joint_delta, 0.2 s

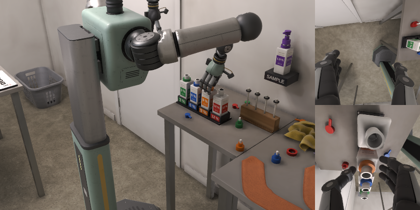R joints 103 25 -112 102 -57 16 -32, 499 -33 1003, -9 26 -96, -94 -35 -1, 56, tips 0 -38 145, 23 37 147, 0 36 147, -23 36 147. L joints -16 128 14 114 -68 31 -140, 442 428 1157, 0 0 -100, 0 -100 0, 126, tips 0 76 145, 23 -74 147, 0 -74 147, -23 -74 147. Torso joints 813. Base. Camera -411 -1212 1720, 41 78 -48, 88 -48 -3

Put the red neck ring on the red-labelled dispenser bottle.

R518516505508486515494500t500500500i500499500m500499499r500500500 L500500500501500500501500 B500500500
